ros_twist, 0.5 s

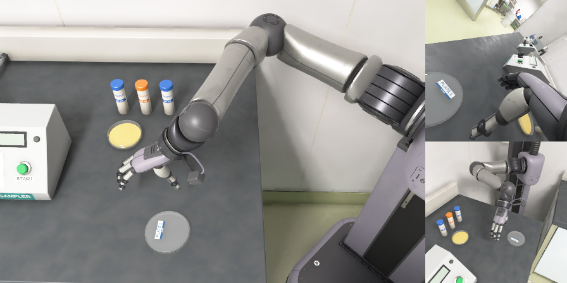R 499 -403 64, 8 0 -100, 74 -67 6, 81, tips 12 -16 101, 17 95 101, 3 94 103, -11 94 99. Camera 703 14 747, -43 -47 -77, -73 68 -1

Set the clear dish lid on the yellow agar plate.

twist: {linear: {x: 0.033, y: 0.098, z: 0.001}, angular: {x: 0.05, y: 0.03, z: 0.09}}
gripper: {position: 0.081}
thumb: {thumb_x: 0.002, thumb_y: -0.001, thumb_z: -0.001}
index: {index_x: 0.000, index_y: 0.000, index_z: 0.000}
middle: {middle_x: 0.000, middle_y: 0.005, middle_z: -0.003}
ring: {ring_x: 0.000, ring_y: 0.005, ring_z: -0.003}
